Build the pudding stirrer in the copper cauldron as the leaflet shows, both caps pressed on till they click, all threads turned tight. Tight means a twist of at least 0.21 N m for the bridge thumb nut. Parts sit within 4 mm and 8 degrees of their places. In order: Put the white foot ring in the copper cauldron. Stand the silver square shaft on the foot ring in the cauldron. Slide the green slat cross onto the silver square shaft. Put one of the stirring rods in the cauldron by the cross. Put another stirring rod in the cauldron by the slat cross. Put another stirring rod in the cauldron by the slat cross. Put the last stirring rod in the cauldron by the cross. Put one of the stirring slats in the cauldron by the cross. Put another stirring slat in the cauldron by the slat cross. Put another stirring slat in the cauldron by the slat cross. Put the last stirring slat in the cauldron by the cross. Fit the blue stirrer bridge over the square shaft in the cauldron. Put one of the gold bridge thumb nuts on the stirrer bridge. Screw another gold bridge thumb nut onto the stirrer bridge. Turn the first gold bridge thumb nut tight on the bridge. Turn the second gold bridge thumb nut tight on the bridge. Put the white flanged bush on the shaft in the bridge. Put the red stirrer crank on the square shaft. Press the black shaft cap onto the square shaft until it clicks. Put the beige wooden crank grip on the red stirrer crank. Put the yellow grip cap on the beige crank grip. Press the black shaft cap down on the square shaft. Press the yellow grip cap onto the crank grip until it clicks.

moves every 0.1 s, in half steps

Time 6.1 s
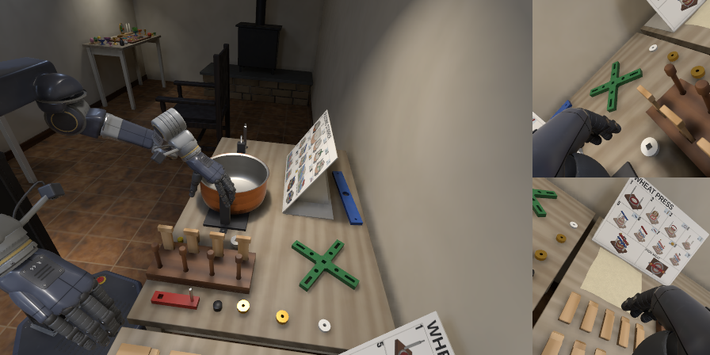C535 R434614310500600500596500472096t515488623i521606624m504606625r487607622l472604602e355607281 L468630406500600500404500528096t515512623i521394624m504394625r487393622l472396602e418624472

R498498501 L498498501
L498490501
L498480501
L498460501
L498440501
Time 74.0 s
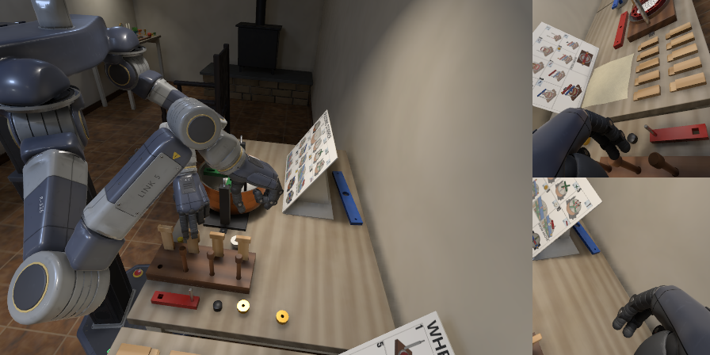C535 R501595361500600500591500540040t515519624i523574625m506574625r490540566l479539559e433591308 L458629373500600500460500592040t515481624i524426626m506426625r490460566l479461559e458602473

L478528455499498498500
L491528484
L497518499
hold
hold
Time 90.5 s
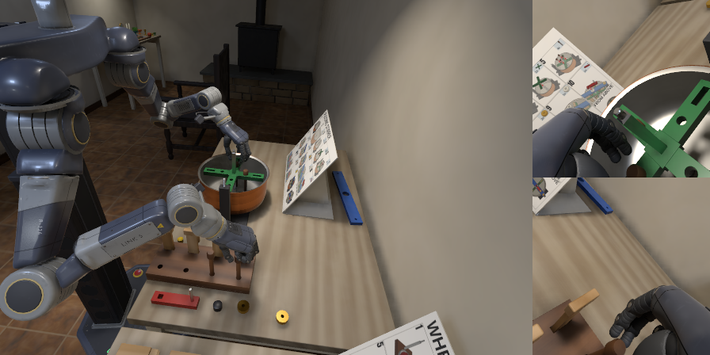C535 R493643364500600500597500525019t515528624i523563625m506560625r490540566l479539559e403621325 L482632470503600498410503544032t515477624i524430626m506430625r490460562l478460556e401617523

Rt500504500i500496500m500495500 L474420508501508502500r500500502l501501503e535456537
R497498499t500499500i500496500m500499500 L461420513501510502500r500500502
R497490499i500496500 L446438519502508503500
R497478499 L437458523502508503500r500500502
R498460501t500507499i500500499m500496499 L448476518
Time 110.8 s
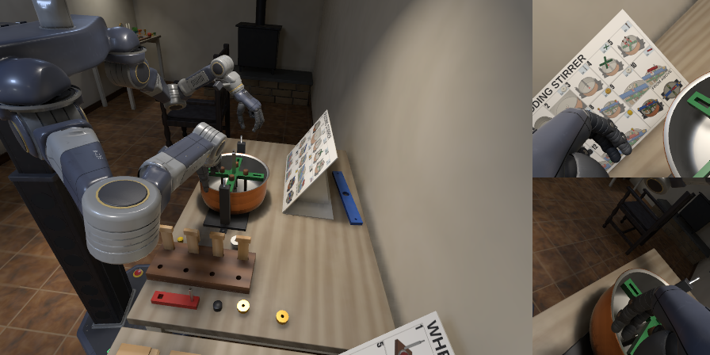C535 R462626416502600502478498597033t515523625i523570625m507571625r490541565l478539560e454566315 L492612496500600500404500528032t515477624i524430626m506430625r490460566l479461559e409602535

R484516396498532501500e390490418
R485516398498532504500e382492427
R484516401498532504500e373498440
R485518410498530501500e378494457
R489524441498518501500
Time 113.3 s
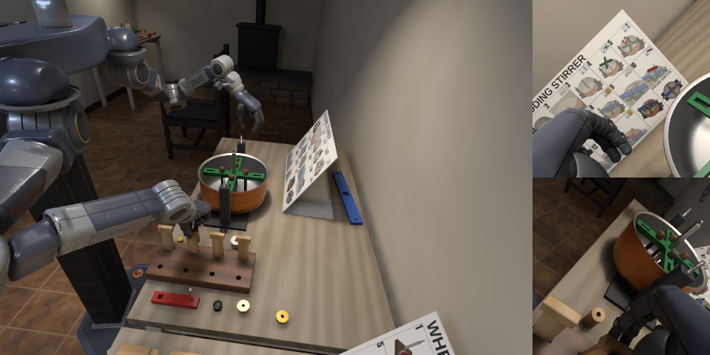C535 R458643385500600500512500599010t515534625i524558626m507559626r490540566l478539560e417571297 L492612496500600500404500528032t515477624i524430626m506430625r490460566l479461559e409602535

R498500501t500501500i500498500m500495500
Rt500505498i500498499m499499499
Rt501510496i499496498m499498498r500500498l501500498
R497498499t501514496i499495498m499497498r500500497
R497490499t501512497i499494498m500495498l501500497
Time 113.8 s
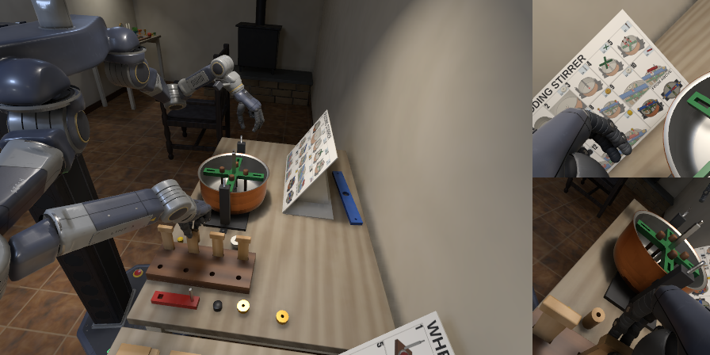C535 R458643385500600500512500599008t515535624i524558626m506559625r490540564l479539558e417571297 L492612496500600500404500528032t515477624i524430626m506430625r490460566l479461559e409602535

R497478499t501511497r500500497l501500497
R497462499r500500497e501474497
R498450501l500500498e501470497
R498458501r500500497l500500498e498478497
R498472501e499488498
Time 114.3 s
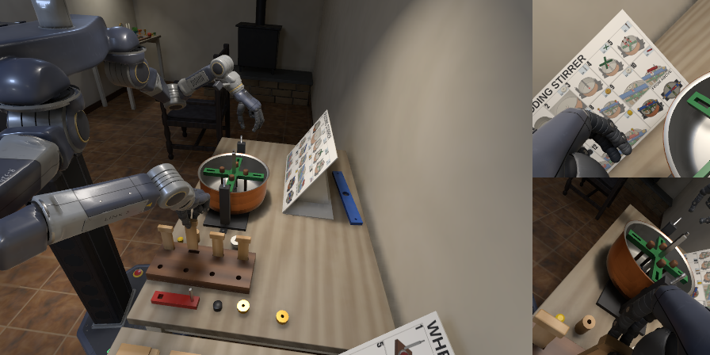C535 R457633385500600500512500599008t515535625i524558626m507559625r490540560l479539554e416565296 L492612496500600500404500528032t515477624i524430626m506430625r490460566l479461559e409602535

Rr500501497l500501498e502492499
R497496499
hold
Rt502510497r500501498l500501498
R498498501
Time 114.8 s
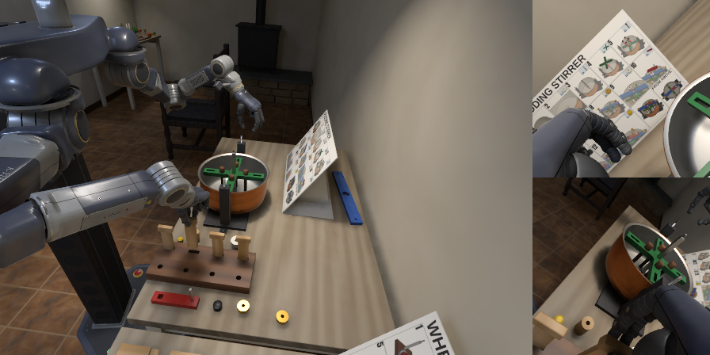C535 R457632385500600500512500599008t515535625i524558626m507559625r490541557l478541552e416564296 L492612496500600500404500528032t515477624i524430626m506430625r490460566l479461559e409602535

R500492512
R500484528r500502499l500501499
R499470554
R498458573502502499500
R498452584e597466541
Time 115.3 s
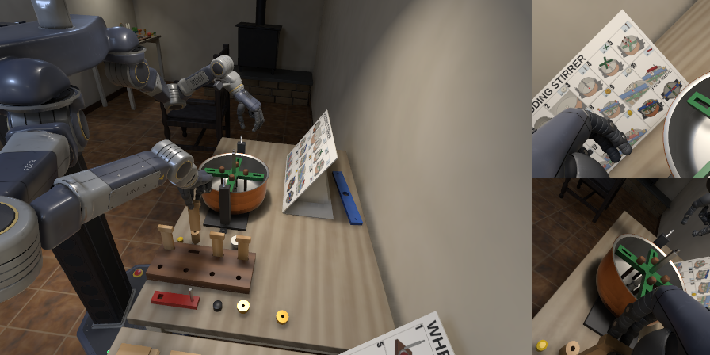C535 R458624398500600501513499599008t515535625i524558626m507559625r490543556l478542550e429562299 L492612496500600500404500528032t515477624i524430626m506430625r490460566l479461559e409602535

R498448589e605464555
R498448589500502500500e602468566
R498450589e595466572
R498452589502502499500
R498456589
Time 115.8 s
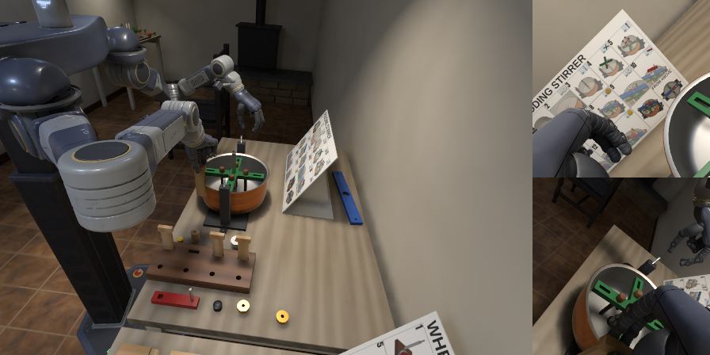C535 R458611423500600500514499599008t515535625i524558626m507559625r490543556l478542550e456551317 L492612496500600500404500528032t515477624i524430626m506430625r490460566l479461559e409602535

R498466593502502499500e570476593
R499476598e563478605
R497488599502502499500e553486608
R497496599e543494607
R498504596502502499500e534502603
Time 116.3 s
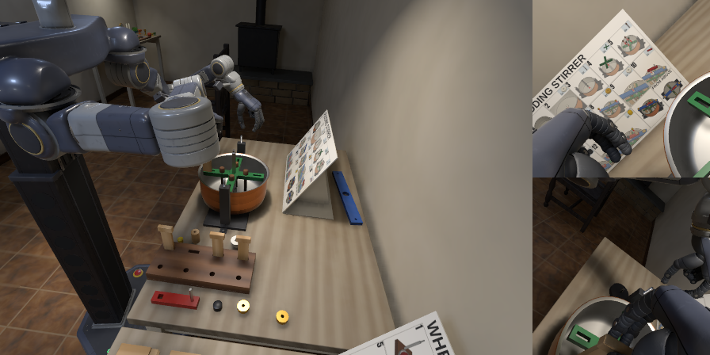C535 R459607451501600501516499599008t515535625i524558626m507559625r490543556l478542550e473546346 L492612496500600500404500528032t515477624i524430626m506430625r490460566l479461559e409602535

R498512584e523510593
R497520555502502499500e513514559
R498524524e506512527
R499516503e502510508
R498504497502500499500
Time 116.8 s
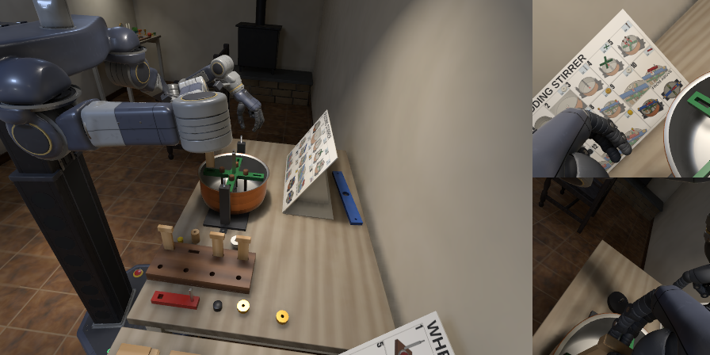C535 R459611462501600501517499599008t515535625i524558626m507559625r490543556l478542550e476549361 L492612496500600500404500528032t515477624i524430626m506430625r490460566l479461559e409602535

hold
hold
R500502496500496500500
R501504495500492500500
R499510494500492500500
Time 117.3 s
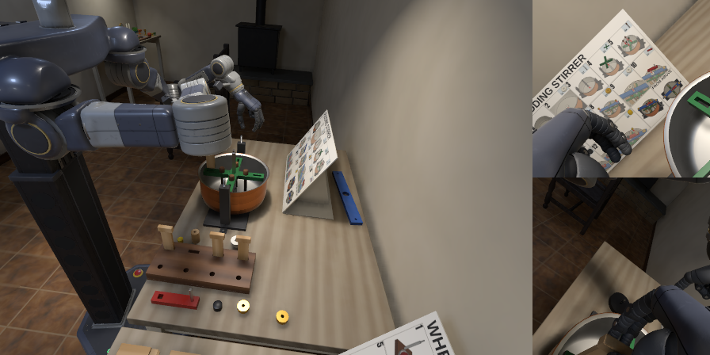C535 R459612462501600502514498599008t515535625i524558626m507559625r490543556l478542550e476550360 L492612496500600500404500528032t515477624i524430626m506430625r490460566l479461559e409602535

R497516495
R498518497
R499516498
hold
R496502498
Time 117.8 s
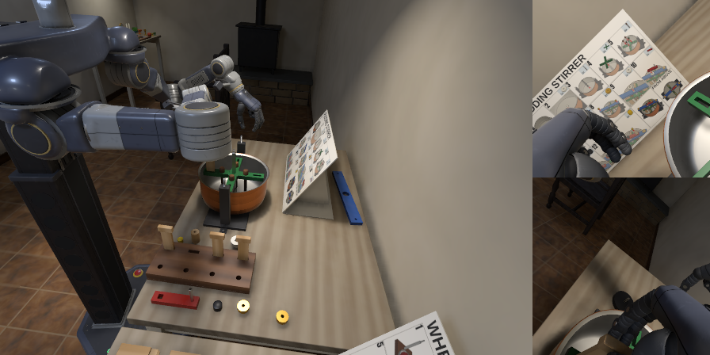C535 R459616461501600501512498599008t515535625i524558626m507559625r490543556l478542550e477552360 L492612496500600500404500528032t515477624i524430626m506430625r490460566l479461559e409602535

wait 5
R498498497
hold
hold
hold
R499510498
R499526498
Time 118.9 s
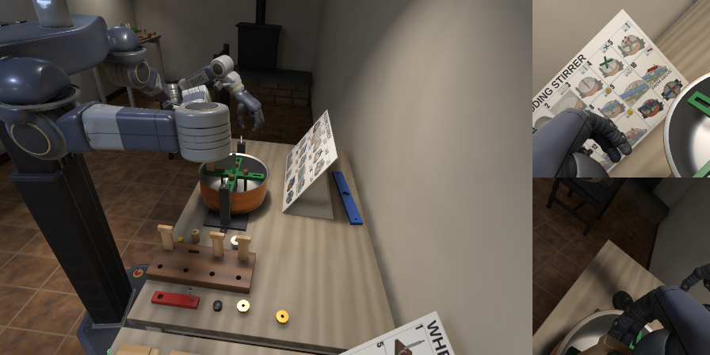C535 R459617461501600502512498599008t515535625i524558626m507559625r490543556l478542550e477553359 L492612496500600500404500528032t515477624i524430626m506430625r490460566l479461559e409602535

R496544498e502520503
R496556498e502524508
R497562499
R499562498500500500500
R498554497
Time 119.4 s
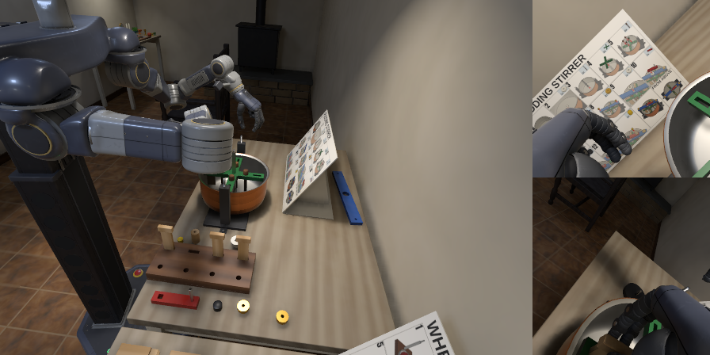C535 R459632461501600501512499599008t515535625i524558626m507559625r490543556l478542550e477562361 L492612496500600500404500528032t515477624i524430626m506430625r490460566l479461559e409602535

R498540497
R497522499500502500500
R498508501500504500500
hold
hold
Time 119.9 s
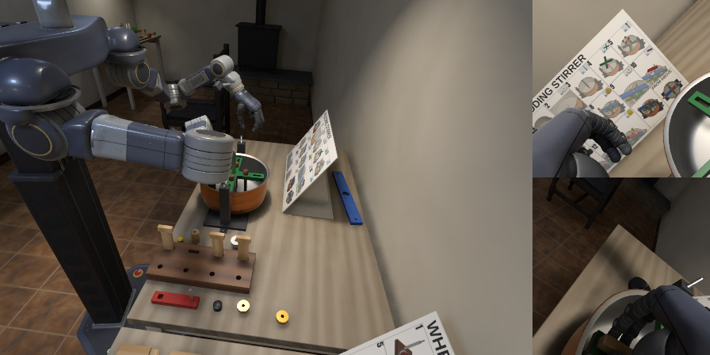C535 R459638461501600501514499599008t515535625i524558626m507559625r490543556l478542550e477567362 L492612496500600500404500528032t515477624i524430626m506430625r490460566l479461559e409602535

hold
Rt500505499i499497499m500498499 L499498494
Rt501500500i500499500m500499500 L497498490500502500500
R499496498t500499500i500502500m500502500 L496498489500504500500
Rt500498500i500503500m500503500 L497498490
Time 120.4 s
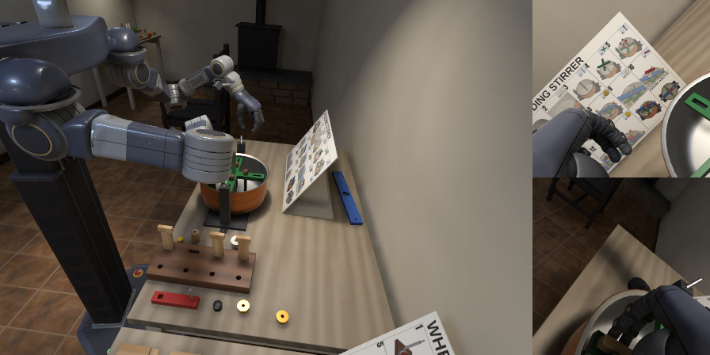C535 R459638461501600501514499599011t515533625i524559626m507560626r490543556l478542550e477567362 L492612494500600500405500530032t515477624i524430626m506430625r490460566l479461559e410602535

Rt500497500i500504500m500504500 L497498490500502500500
R496498498t500493500i500508500m500507500r500499502l500499501 L496498489500504500500
R496486498i500506500m500505500r500497503l501498505 L497498488
R499468494500502500500r500498506l500499504e501474497 L497498488500502500500
R508450477500508500500t500499500r500499504l501498504e499462475 L496496486500504500500
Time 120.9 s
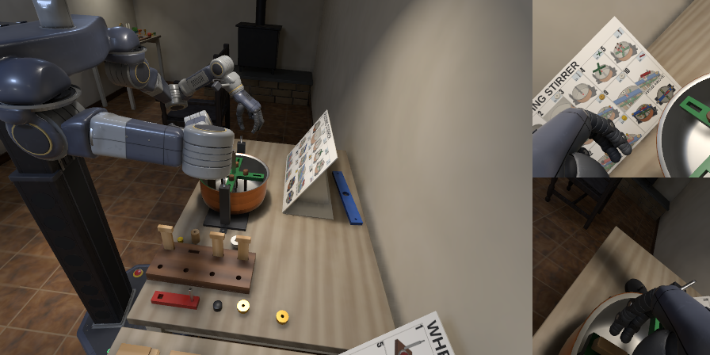C535 R459633461501600501515499599025t515527625i524566626m507566626r490540560l478540555e477564362 L492612492500600500405500532032t515477624i524430626m506430625r490460566l479461559e411602535

R518438455500516500500l501499504e495458452 L494496478500508500500e505498501
R527442434500522500500r500500502l501499504e487458429 L491494452502516499500
R531452418500526500500 L489492425502524499500
R534460411500528500500r500500502 L488492408500530500500
R536466410498526501500r500500502l500500501e462470411 L486492400500534500500
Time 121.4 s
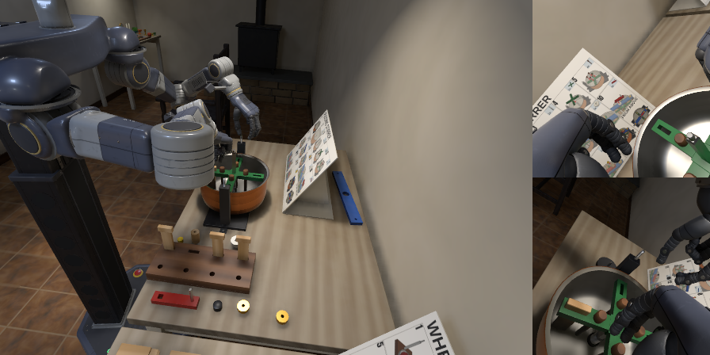C535 R468619440501600501537498593025t515527625i524567626m507566626r490541563l479539559e472554342 L489610474500600500414500551032t515477624i524430626m506430625r490460566l479461559e418601534

R536470410498526501500e454468413 L484492396500536500500
R538472409500526500500r500500502e445470416 L484492396500536500500
R538478409500526500500 L484496396500534500500
R537484407498526501500 L485502398498534501500
R538490406498526501500e433486432 L484506396498536501500e560490461
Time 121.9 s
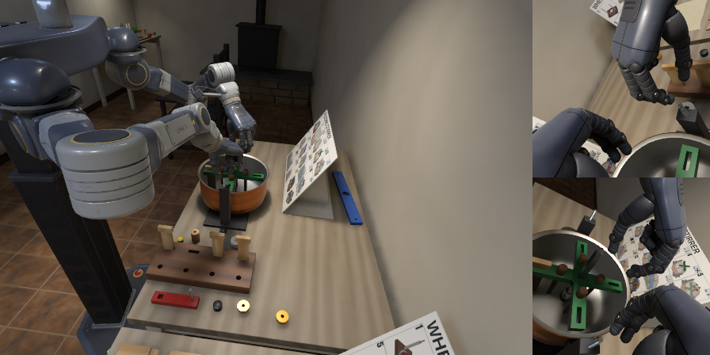C535 R478613415500600501559499580025t515527625i524567626m507566626r491541565l479539559e456547318 L485610446500600500436500577032t515477624i524430626m506430625r490460566l479461559e435598526

R538494406500526500500e429494437 L484508396499536498500e560488456
R538496406500526500500e430524439 L485510398499534498500e559490450
R538496406498526501500e431530448 L484512401500534500500e556492445
R538498406498526501500e435512459 L484516401500536500500e554494437
R538498409499526498500e438500469 L484520401497536499500e545498435
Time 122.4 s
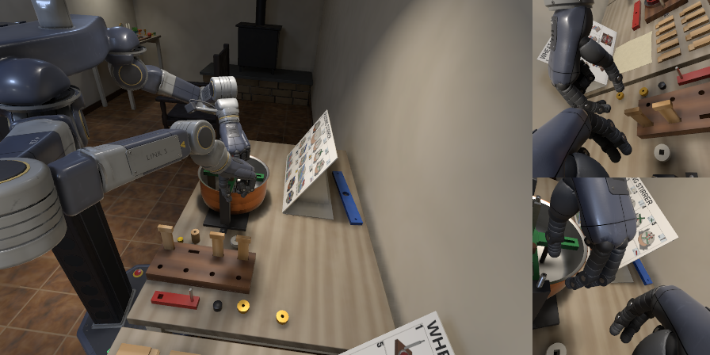C535 R489613389500600501578500563025t515527625i524567626m507566626r491541566l479539559e436550303 L481614417500600501466499594032t515477624i524430626m506430625r490460566l479461559e451594511

R538496409499526498500e442500476 L486528404497536499500e538500434
R538496409500526500500e450500481 L486538409499534498500e533502433
R537498412500524500500e458500487 L485544410500534500500
R535498417498522501500 L486546411498536501500
R525496439498518501500 L487548417497534499500
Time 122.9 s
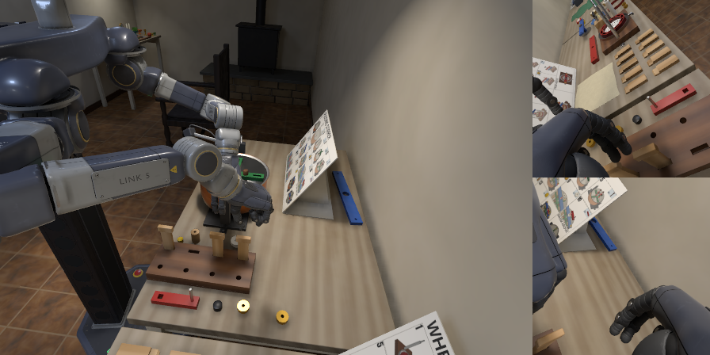C535 R500612364500600500590500544025t515527625i524567626m507566626r491541566l479539559e422550297 L477625392499600501500499600032t515477624i524430626m506430625r490460566l479461559e460595491

R514496464500512500500 L488548426497530499500
R505498485499506498500 L490542455499520498500
L495532484
R498498504 L497516499
L498504504
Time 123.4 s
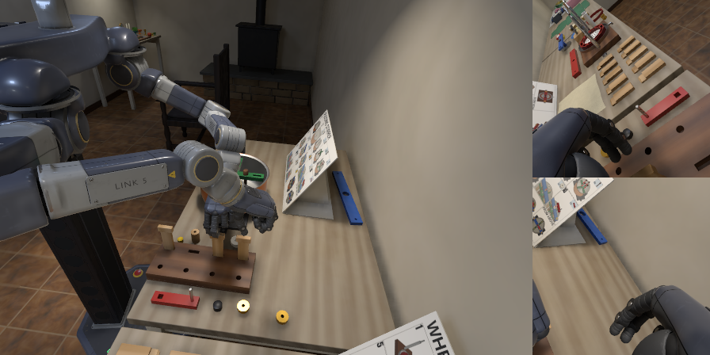C535 R501612361500600500592500540025t515527625i524567626m507566626r491541566l479539559e420551297 L476634383500600501512499599032t515477624i524430626m506430625r490460566l479461559e461597481

hold
hold
hold
hold
R498498504
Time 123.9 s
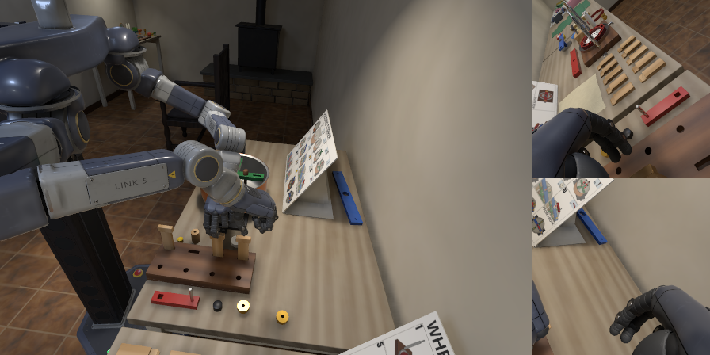C535 R501612361500600500592500540025t515527625i524567626m507566626r491541566l479539559e420551297 L476634383500600500511500599032t515477624i524430626m506430625r490460566l479461559e461597481

R497498506
hold
hold
hold
L499516503t500495500i500507499m500505500
L499532503e494510501
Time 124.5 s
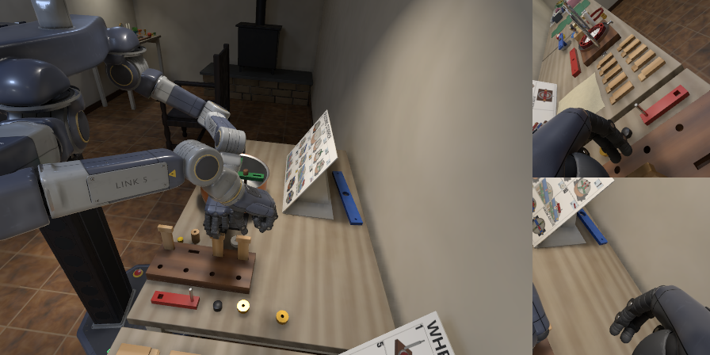C535 R501612361500600500592500540025t515527625i524567626m507566626r491541566l479539559e420551297 L476637383500600500511500599027t516475624i524433626m506432625r490460566l479461559e460598481

L499536503t499495500i500507500m500505500e494510501
L499530503t499495500i500505500m500505500
L499522503t500496500i500505500m500505500
L498510501t500496500i500506500m500505500
Lt500495500i500505500m500505500
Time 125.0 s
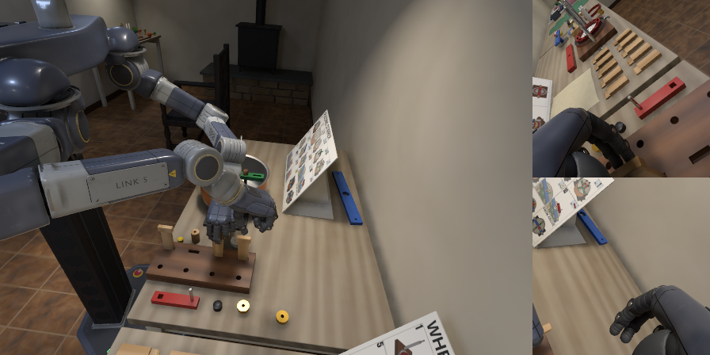C535 R501612361500600500592500540025t515527625i524567626m507566626r491541566l479539559e420551297 L477643383500600500511500599012t515468625i524442626m506440625r490460566l479461559e459600482

L497500502t500495500i500505500m500505500
Lt500499500i499503500m500505500
Lt500497499m500501499
Lt501492498i499503499m500502499r500500499
L498498501t501487496i499505498m500503498r500500497l500500497
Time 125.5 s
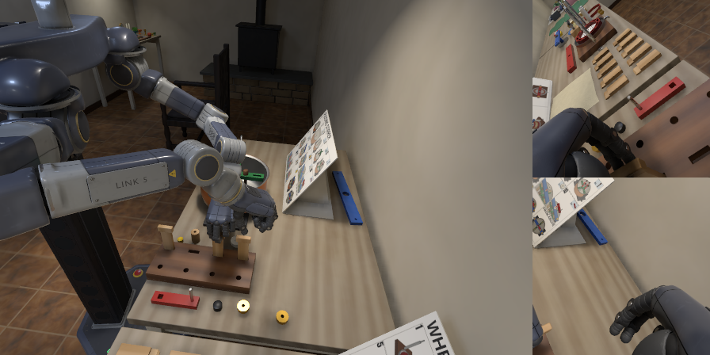C535 R501612361500600500592500540025t515527625i524567626m507566626r491541566l479539559e420551297 L477643383500600500511500599009t515467625i524444626m507442626r490459566l479461559e459601482

L498488501l501500497
L497476502t501488497i499507498m499506498r500500497
L497462502r500500497l501499498
L499452503l500500498
L498456501r500500497l500500498
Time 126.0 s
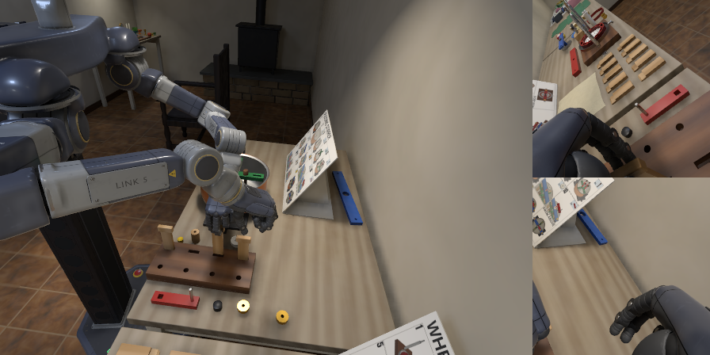C535 R501612361500600500592500540025t515527625i524567626m507566626r491541566l479539559e420551297 L477634383500600500511500599007t515466625i524444626m506443626r491460561l479460555e460598482

L498470501r499500497l500500498
L497486502
Lr500499497l500499498
hold
hold
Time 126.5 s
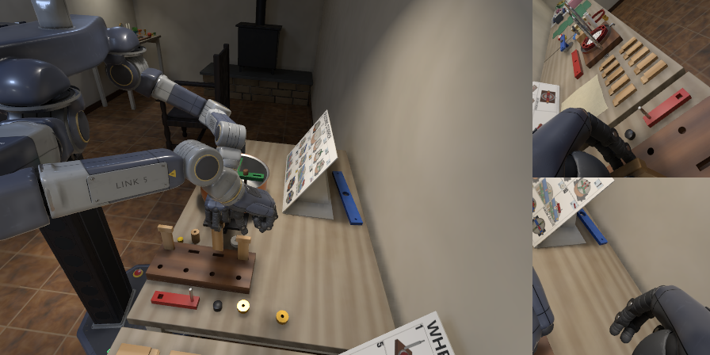C535 R501612361500600500592500540025t515527625i524567626m507566626r491541566l479539559e420551297 L476632383500600500511500599007t515466625i524444626m506443626r490459557l479460552e461596481

L498490508500494500500r500499499l500499499
L498478517500488500500e501492518
L500464528500478500500e502486531
L499452538500470500500i498506497r499499499
L499444542500466500500
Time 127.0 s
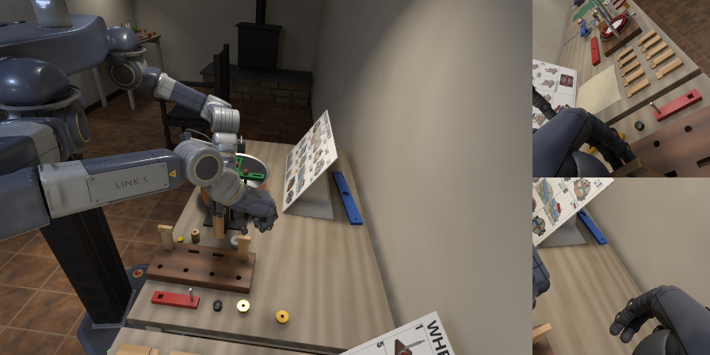C535 R501612361500600500592500540025t515527625i524567626m507566626r491541566l479539559e420551297 L477625388500600500495500600007t515466625i524444626m506443626r490458557l478459551e461594487

L500442544500464500500
L500442544500462500500
L499442542500462500500
L499444542500464500500e505472525
L500444544500464500500
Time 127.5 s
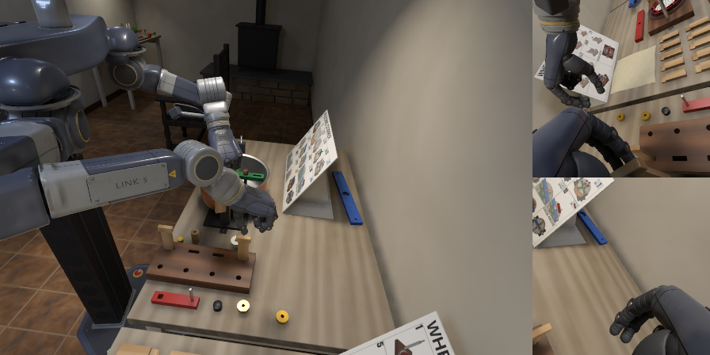C535 R501612361500600500592500540025t515527625i524567626m507566626r491541566l479539559e420551297 L477607401501600500458500591007t515466625i524444626m506443626r490458556l478459551e462589496

L498442545501464502500
L497442543501464502500
L498446545500464500500
L500450548500464500500
L499460551502462499500
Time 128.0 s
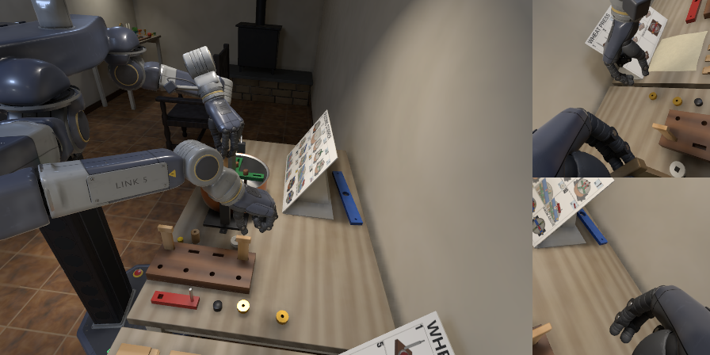C535 R501612361500600500592500540025t515527625i524567626m507566626r491541566l479539559e420551297 L478593414500600500429500570007t515466625i524444626m506443626r490458556l478459551e463581500

L499470554502462499500e499472526
L499484558501464502500
L500498560501464502500
L499514554500464500500e484500532
L499530547500464500500e482488536
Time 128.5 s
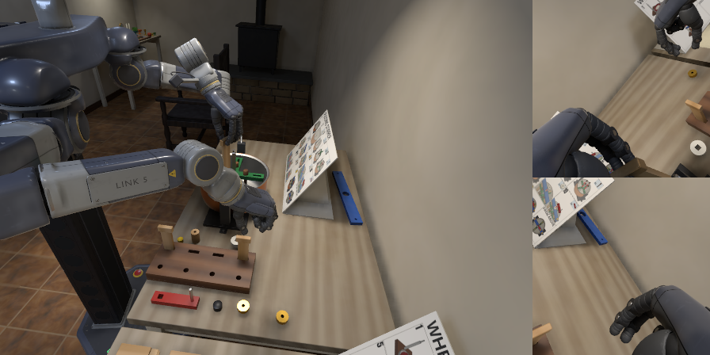C535 R501612361500600500592500540025t515527625i524567626m507566626r491541566l479539559e420551297 L478592429500600500409500541007t515466625i524444626m506443626r490458556l478459551e461577508

L499544542502464499500e482496533
L500552537502464499500e484514521
L498558529500464500500e487518510
L497558523500468500500e491500512
L498550517500478500500e492498509
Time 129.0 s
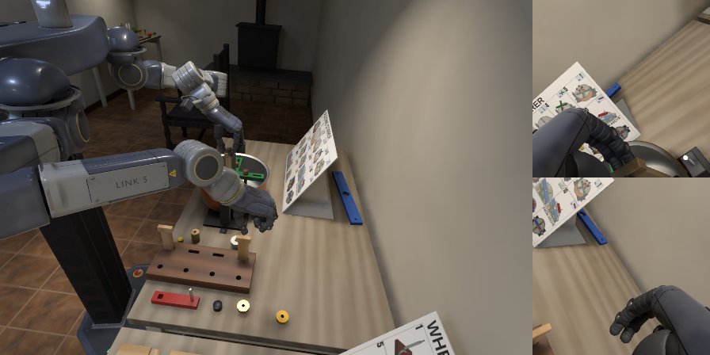C535 R501612361500600500592500540025t515527625i524567626m507566626r491541566l479539559e420551297 L479607437500600500401500510007t515466625i524444626m506443626r490458556l478459551e456578515

L499534510500488500500e494506506
L498516504500494500500
L497504502
hold
hold
L498502501504502502500
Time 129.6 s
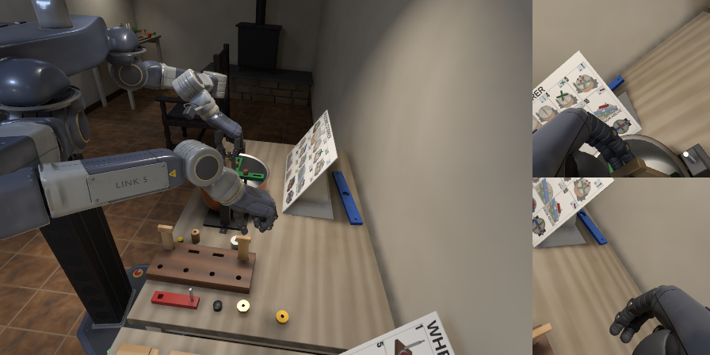C535 R501612361500600500592500540025t515527625i524567626m507566626r491541566l479539559e420551297 L479611438500600500400500506007t515466625i524444626m506443626r490458556l478459551e456579515

L497506499507504505500
L497512499
L497516499
L498516501500500500500
L497514502
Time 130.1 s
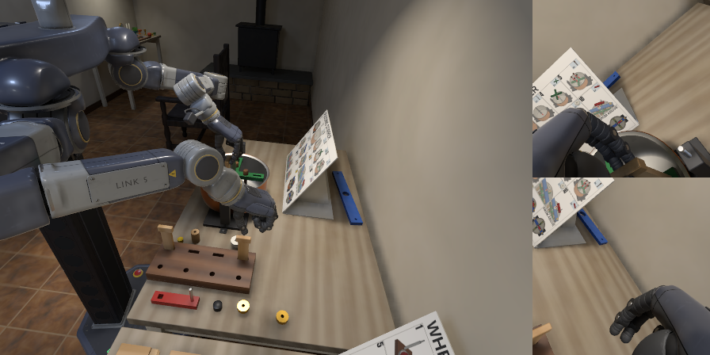C535 R501612361500600500592500540025t515527625i524567626m507566626r491541566l479539559e420551297 L479614437498600504400497508007t515466625i524444626m506443626r490458556l478459551e456580514

L497510502
hold
L498498501
hold
L498502501
L498514501
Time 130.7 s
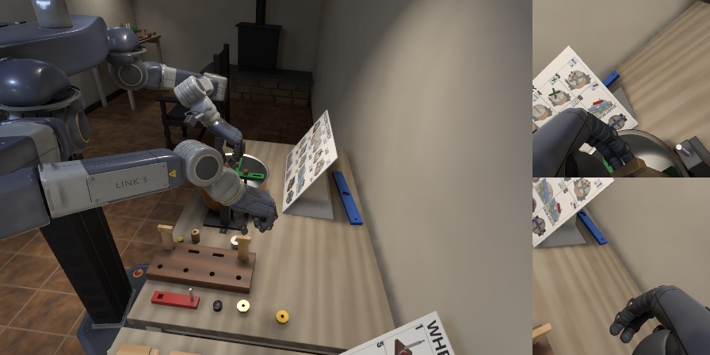C535 R501612361500600500592500540025t515527625i524567626m507566626r491541566l479539559e420551297 L479616437498600504400497508007t515466625i524444626m506443626r490458556l478459551e456581514

L497530502
L497548502t500488496i499506498m500506497e488518507
L499562503e484522509
L499568503e481528507
L497566502e481528504
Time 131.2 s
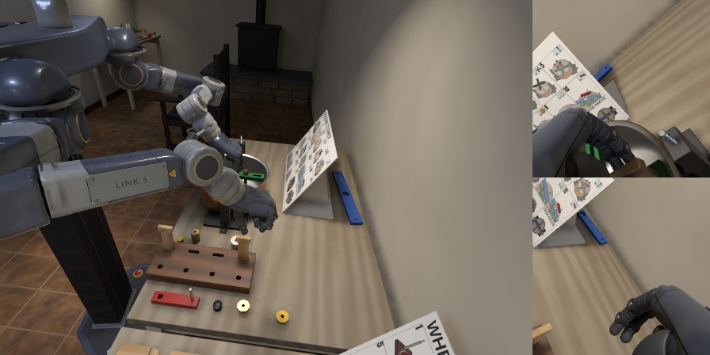C535 R501612361500600500592500540025t515527625i524567626m507566626r491541566l479539559e420551297 L479630437497600504400497508007t514466625i524444626m506443626r490458556l478459551e452587516

L497550502e487520501
L498532501
L498514501
hold
hold
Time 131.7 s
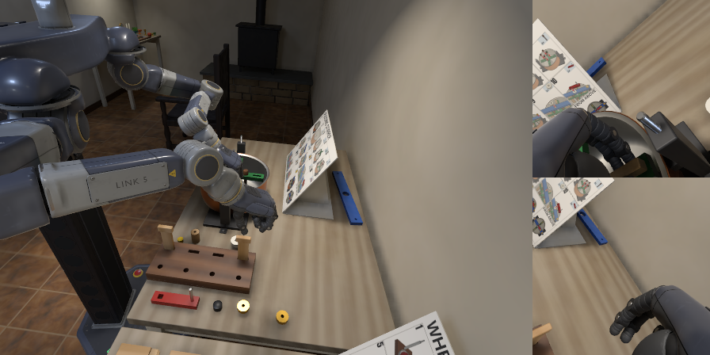C535 R501612361500600500592500540025t515527625i524567626m507566626r491541566l479539559e420551297 L479638437498600504400497508007t514466625i524444626m506443626r490458556l478459551e450590517

Lt500494498i500503499m500503498
L498496501t501500500i500501500m500501500
Lt500501500i500498500m500499500
Lt500502500i500497500m500497500
Lt500503500i500496500m500496500
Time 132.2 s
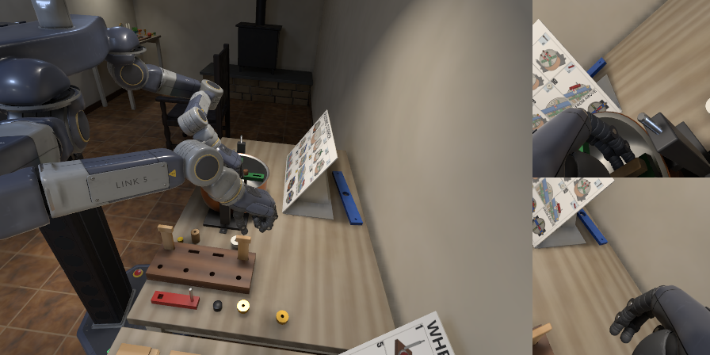C535 R501612361500600500592500540025t515527625i524567626m507566626r491541566l479539559e420551297 L479638437498600504400497508012t514468625i524442626m506441626r490458556l478459551e450590516

L498496501t500507500i500491500m500492500r500501502l500501502
L498484501t500509500i500489500m500490500r500501504l500501504
L497470502500502500500l500501503
L494454497500512500500t501503500r500501506l501501505
L490444490500522500500l501501504e511466507
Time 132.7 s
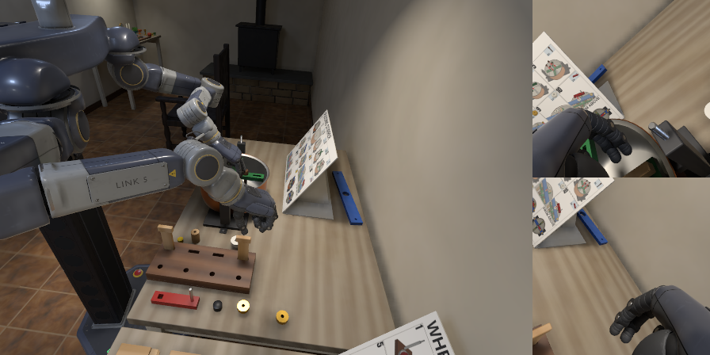C535 R501612361500600500592500540025t515527625i524567626m507566626r491541566l479539559e420551297 L478632437498600504401497511032t514477625i524430626m506430626r490459561l478460555e451588517

L484442484500530500500r500501505l501501504
L482446480500534500500r500500502
L478452478497536499500r500500502
L476460475497536499500
L474468471500534500500
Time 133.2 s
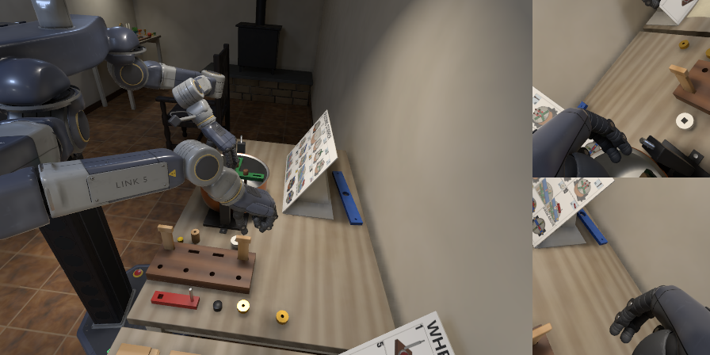C535 R501612361500600500592500540025t515527625i524567626m507566626r491541566l479539559e420551297 L473617430500600504411498545032t515477625i524430626m506430626r490460566l479461559e453580518

L471478466498534501500e511482491
L466488462498536501500
L464498458497536499500
L463506456497536499500
L462512457498534501500
